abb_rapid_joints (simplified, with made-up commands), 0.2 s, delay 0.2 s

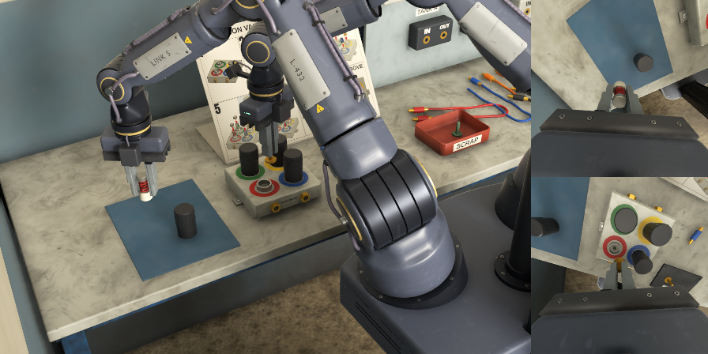R joints -42 67 -4 61 -13 65 25, 484 160 136, -1 0 -100, 38 -92 0, 7. L joints -10 45 -56 84 23 57 101, 491 422 139, 0 0 -100, -59 -81 0, 23. Torso joints 526. Base. Camera -525 679 860, 73 -37 -57, -48 -88 -5
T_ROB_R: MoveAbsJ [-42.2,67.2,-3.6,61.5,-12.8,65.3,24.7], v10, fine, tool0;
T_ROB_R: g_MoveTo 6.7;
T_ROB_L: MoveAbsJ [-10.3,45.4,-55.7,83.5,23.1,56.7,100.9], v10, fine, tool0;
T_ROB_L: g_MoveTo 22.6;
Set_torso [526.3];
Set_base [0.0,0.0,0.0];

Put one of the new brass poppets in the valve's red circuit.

T_ROB_R: MoveAbsJ [-41.4,73.4,-3.4,58.4,-13.3,61.8,23.4], v150, fine, tool0;
T_ROB_R: g_MoveTo 0.0;
T_ROB_L: MoveAbsJ [-10.4,45.3,-55.8,83.5,23.0,56.8,100.9], v10, fine, tool0;
T_ROB_L: g_MoveTo 0.3;
